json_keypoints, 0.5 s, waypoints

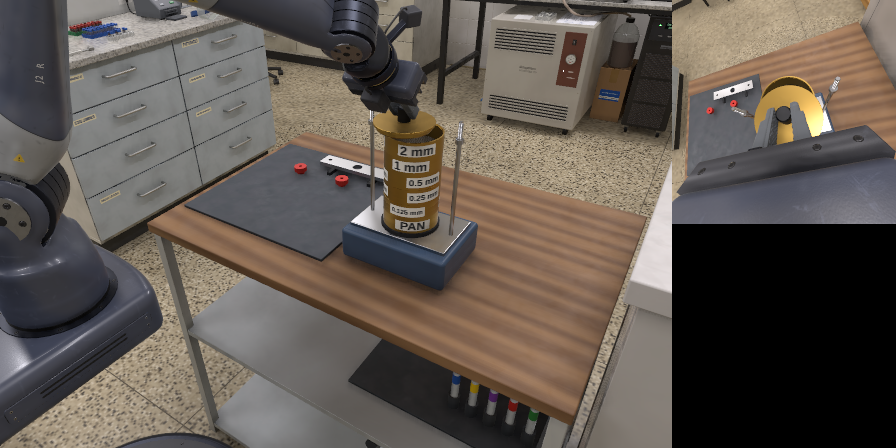R 559 -288 319, 70 3 -71, 3 -100 -1, 21. Base. Camera -146 -687 628, 66 52 -55, 59 -80 -4
{"arm": {"points": [475.1, -291.6, 404.8, 558.5, -267.8, 319.4, 559.7, -308.4, 318.9]}, "base": [0.0, 0.0, 0.000]}

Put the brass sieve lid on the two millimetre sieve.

{"arm": {"points": [512.2, -290.4, 383.0, 596.1, -271.6, 297.7, 596.8, -303.3, 297.4]}, "base": [0.0, 0.1, 0.000]}
